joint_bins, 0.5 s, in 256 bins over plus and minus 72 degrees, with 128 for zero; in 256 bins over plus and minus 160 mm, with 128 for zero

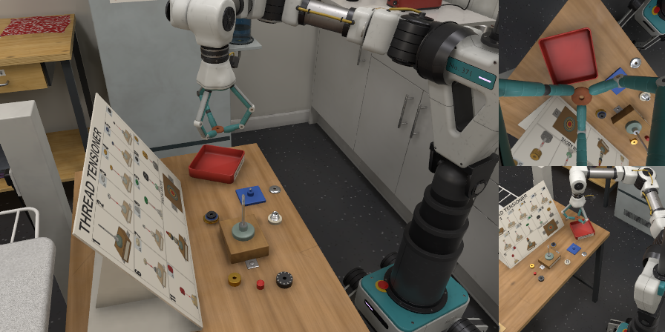R joints 109 55 -93 92 -83 97 120, 558 -266 115, 0 1 -100, -11 99 1, 24, tips 0 -19 166, 16 9 166, -16 9 166. Torso joints 271. Camera 867 518 640, -36 -73 -58, -90 44 1

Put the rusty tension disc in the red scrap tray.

119 137 122 131 121 115 125 13 128 128 128 128 128 128 128 128 128 129
